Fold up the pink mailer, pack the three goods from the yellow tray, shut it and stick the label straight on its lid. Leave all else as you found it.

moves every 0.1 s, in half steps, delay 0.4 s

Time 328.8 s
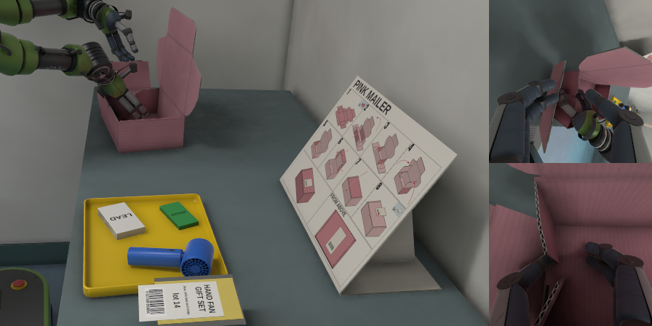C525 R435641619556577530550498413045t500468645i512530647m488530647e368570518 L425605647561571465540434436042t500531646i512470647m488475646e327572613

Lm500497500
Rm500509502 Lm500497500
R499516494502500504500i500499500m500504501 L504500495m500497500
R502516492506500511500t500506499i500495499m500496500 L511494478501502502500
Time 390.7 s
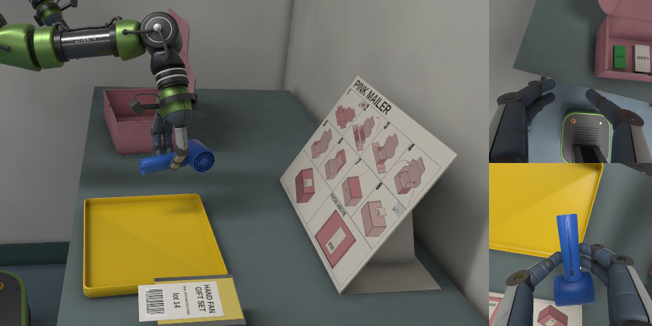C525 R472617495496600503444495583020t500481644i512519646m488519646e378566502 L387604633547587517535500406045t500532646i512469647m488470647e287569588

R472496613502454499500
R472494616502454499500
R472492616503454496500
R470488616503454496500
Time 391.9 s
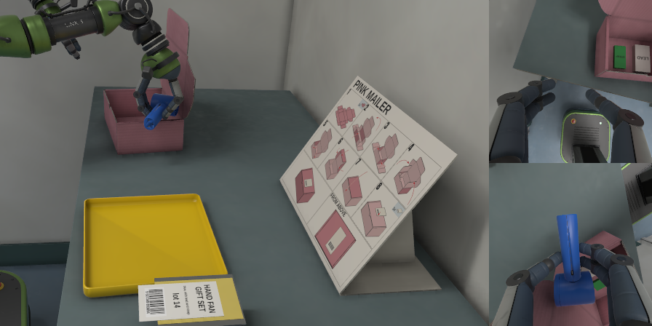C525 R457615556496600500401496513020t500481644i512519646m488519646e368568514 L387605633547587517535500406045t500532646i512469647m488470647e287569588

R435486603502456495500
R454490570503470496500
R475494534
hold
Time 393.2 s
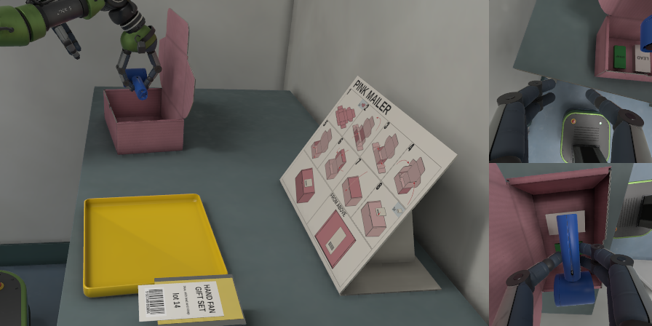C525 R440611591500600500406500465020t500481644i512519646m488519646e365567522 L387605633547587517535500406045t500532646i512469647m488470647e287569588

hold
R503522501
R508548502
R511576503
R510590501
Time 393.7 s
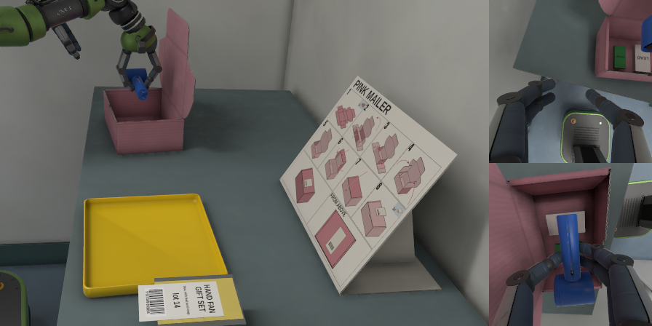C525 R440611591500600500406500465020t500481644i512519646m488519646e365567522 L387605633547587517535500406045t500532646i512469647m488470647e287569588

R504590500
R502578499
R500560500
R499544498t500510497i500490497m500490497
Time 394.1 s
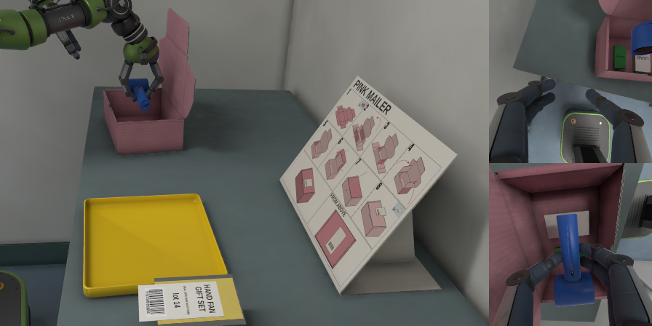C525 R442621591500600500406500465020t500481644i512519646m488519646e366567522 L387605633547587517535500406045t500532646i512469647m488470647e287569588

R499526498t500503499i500496499m500496499
Rt500499500i500501500m500501500
R499502498t500498500i500502500m500502500
Rt500497500i500504500m500504500
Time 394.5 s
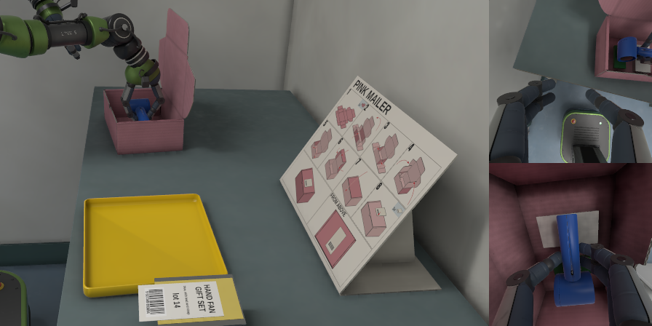C525 R442634592500600500406500465020t500481644i512519646m488519646e367566523 L387605633547587517535500406045t500532646i512469647m488470647e287569588

Ri500504500m500504500
Rt500498500i500503500m500503500
Rt500498500i500502500m500502500
Rt500498500
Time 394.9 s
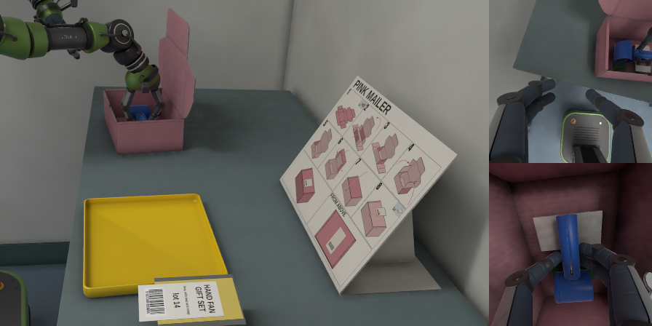C525 R442637592500600500406500465025t500479645i512521647m488520647e367566523 L387605633547587517535500406045t500532646i512469647m488470647e287569588

Rt500498500i500501500m500501500
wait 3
R497470499 L526496511501512493500t500499500i500501500
R496438497 L555492522500524484500m500501500
R491406496501502502500 L577490533500532479500
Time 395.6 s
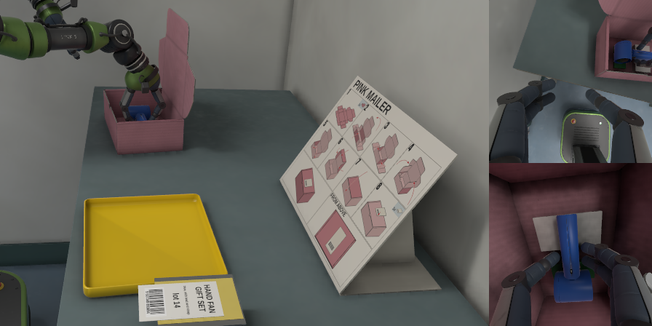C525 R442637592500600500406500465033t500475645i512525647m488524647e367566523 L387605633547587517535500406045t500532646i512469647m488470647e287569588

R485396492505508504500t500499501i500501500m500501500 L583490535499536478500t500499500
R484412491510516510500 L585490536499536478500i500501500m500501500
R485442490517526518500t500499500 L583488535499536478500t500499500
R492470489521532523500 L583488535501536477500t500499500i500501500m500501500
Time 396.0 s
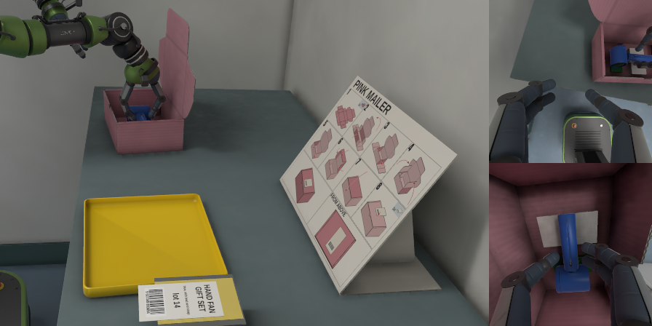C525 R442630591500600500406500466033t500475645i512525647m488525647e367566523 L393604635553584513527498404044t500531646i512470647m488470647e290570590

R494484489521536523500t500499500i500501500m500501500 L584488534501536477500
R497492490521536523500 L584490534501534477500t500495499i500503499m500503499
R498496492521536523500 L584490534499534478500t500499500i500501500m500501500
R500496491521536523500 L583490535500534479500t500496499i500503499m500503499
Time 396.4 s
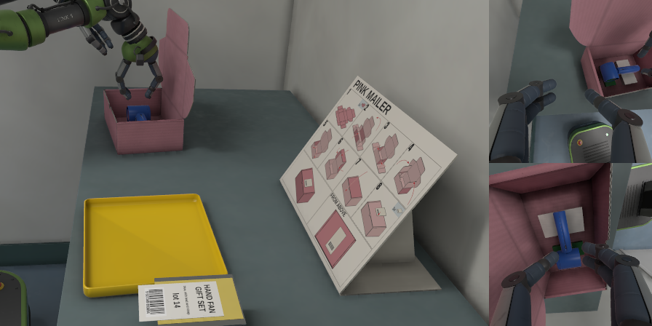C525 R439617590494600508403496476035t500474646i512525647m488525647e365567521 L408602641565576500505495400042t500530646i512471647m488471647e304572601

R500496491523536522500 L584488534500534479500t500499500i500500501m500500501
R501494490523536522500 L590490524500532479500t500501500i500501500
R501494490521536523500t500499500i500501500m500501500 L591490512499528482500
R504492491521536523500 L565492503501518488500t500501500
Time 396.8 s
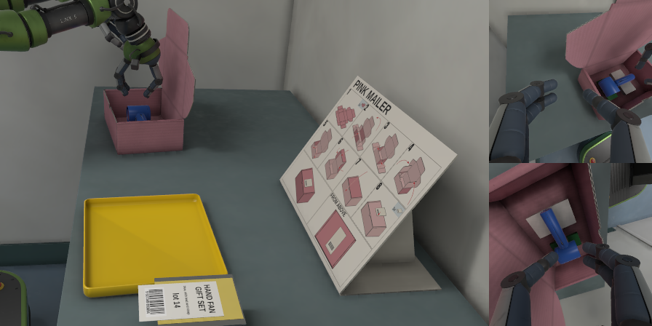C525 R439615589483595525402483498036t500473646i512526647m488526647e366568518 L425601648574565483480496402038t500528645i512472646m488473646e323569617

R506492490521536523500
R507490487521536523500 Lm500501499
R507486487520536524500
R509484488520536524500
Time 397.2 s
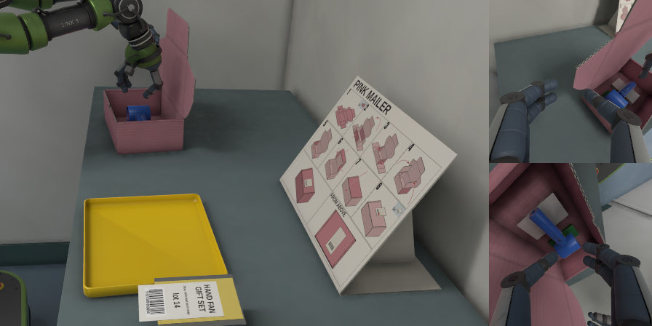C525 R439614589478588542407469517037t500472646i512527647m488527647e366568516 L441599651576557469463499407038t500528645i512473646m488472647e338563629

R512484489520536524500
R514486488519536522500 L500500500
R513484486519536522500
R515484485519536522500
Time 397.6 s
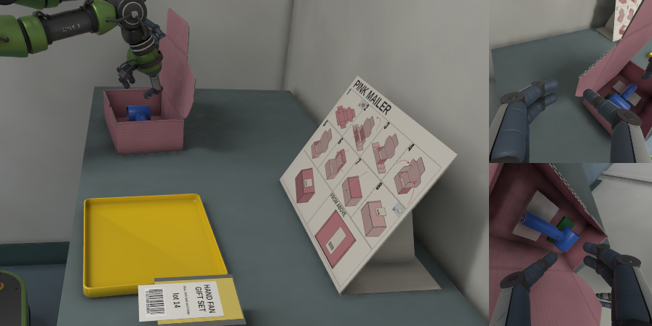C525 R441612587477578558417453531038t500472646i512527647m488527647e367568514 L441599651576557469463500407037t500528645i512473646m488473646e339562630

R514482483520538524500
R516484482518538524500
R516484480518538524500
R518484479518536524500 L499498498
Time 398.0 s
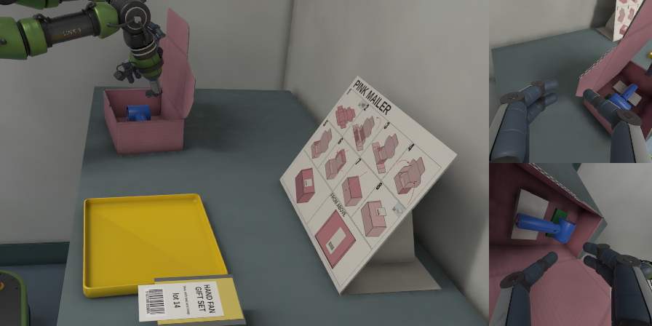C525 R443610586481570569431440541038t500472646i512527647m488527647e367569512 L442599651576557469463500407037t500528645i512473646m488473646e339562630

R520482478518536524500
R520482478518536524500
R521482475518536524500
R521482475518536524500
